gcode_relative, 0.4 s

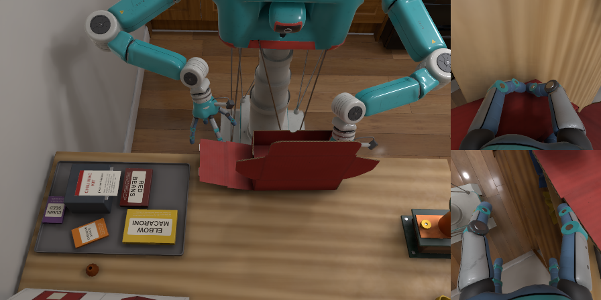R 394 -216 820, 34 24 -91, 46 -89 -7, 126, tips 0 -73 123, 70 0 124, 0 73 123, -73 0 123. L 552 150 842, 50 -1 -87, 61 71 35, 12, tips 0 8 119, 9 0 119, 0 -18 118, -15 0 121. Base. Camera 1109 -151 1899, -51 -2 -86, -3 100 0

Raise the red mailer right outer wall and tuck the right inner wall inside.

T1 G91 G1 X17.5 Y18.9 Z41.7 A4.6 B-1.9 C15.5 S126.1
T1 M100 (index) 1.5 0.0 -0.6
T2 G91 G1 X0.0 Y0.0 Z0.0 A0.0 B0.0 C0.0 S0.0
